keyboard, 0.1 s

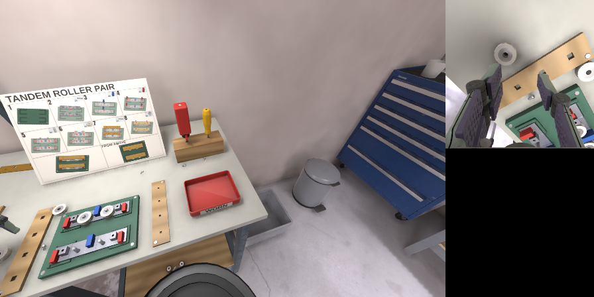R -528 419 142, 0 100 0, 28 0 96, 45. Base. Head -18 43. Camera 486, 0 68 74, 100 0 0

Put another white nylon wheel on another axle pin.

> a6 f8 s3 e1
